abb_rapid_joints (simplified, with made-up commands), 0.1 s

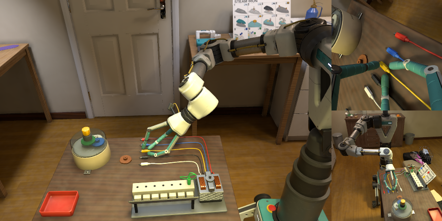R joints 74 31 -82 110 -152 80 75, 639 -5 12, 71 6 -70, -70 -6 -71, 21, tips 0 -23 200, 14 4 198, -13 4 198. Torso joints 289. Camera 506 773 719, 6 -83 -56, -100 -5 -4
MoveAbsJ [73.9,30.9,-82.3,110.0,-151.7,79.9,75.5], v10, fine, tool0;
g_MoveTo 21.2;
Set_thumb [0.0,-22.6,199.6];
Set_index [13.8,3.8,198.2];
Set_middle [-13.5,3.9,198.3];
Set_torso [288.6];

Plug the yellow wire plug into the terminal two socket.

MoveAbsJ [73.7,30.9,-82.4,109.8,-151.8,79.8,75.5], v50, fine, tool0;
g_MoveTo 17.7;
Set_thumb [0.0,-37.7,200.6];
Set_index [-4.2,-2.2,191.2];
Set_middle [3.5,-2.1,191.3];
